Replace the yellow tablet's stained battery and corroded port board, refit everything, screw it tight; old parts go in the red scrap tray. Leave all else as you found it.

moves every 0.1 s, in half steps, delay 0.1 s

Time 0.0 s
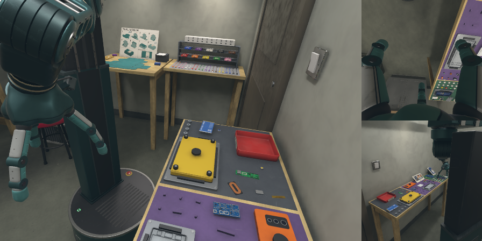C529 R443566325500600500582500443148t500416653i573542653m427542653e444495378

hold
R500494500
R500480500e500482500
R500462500e500464500
R500450500e500452500
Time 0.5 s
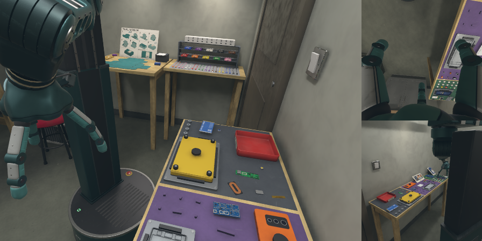C529 R443562324500600500582500443148t500416653i573542653m427542653e444492378

R500450503e500454500
R500450503e500454500
R501462502e500454500
R500478500e500470503
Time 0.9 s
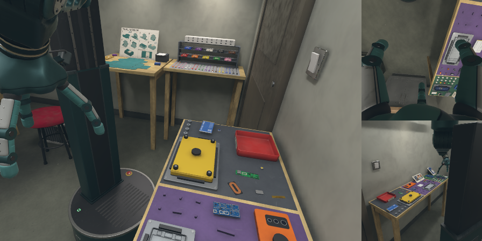C529 R443552325500600500582500443148t500416653i573542653m427542653e444482378

R500494500e498488501
hold
hold
hold
